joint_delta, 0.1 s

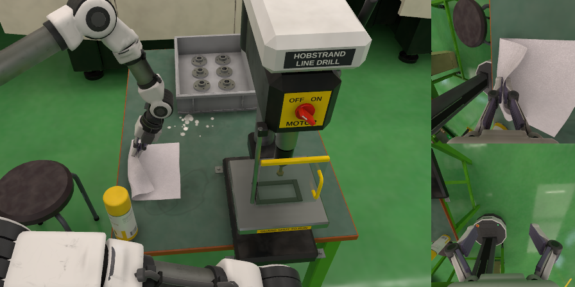R joints 128 0 66 0 -63 0, 679 -247 1048, 0 0 -100, 0 -100 0, 96. L joints 114 31 94 -33 -47 -87, 417 448 796, -45 0 -89, 89 0 -45, 2. Torso joints 663. Camera 592 -428 1732, 6 69 -72, 100 -9 0

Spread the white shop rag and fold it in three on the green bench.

R502500503500501500500 L443466430561417457498
